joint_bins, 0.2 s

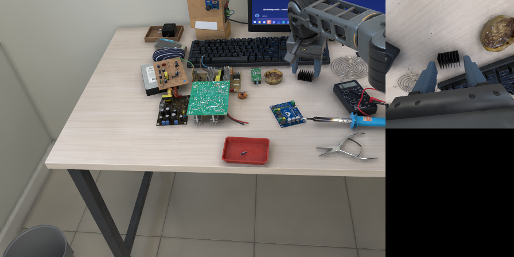R joints 100 84 -99 38 -97 72 -130, 388 -775 32, -8 -20 -98, 94 -33 -1, 55. Torso joints 235. Camera 494 197 725, 19 -71 -68, -98 -14 -13

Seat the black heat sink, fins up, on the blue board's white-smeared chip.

126 126 128 124 128 126 126 148 128
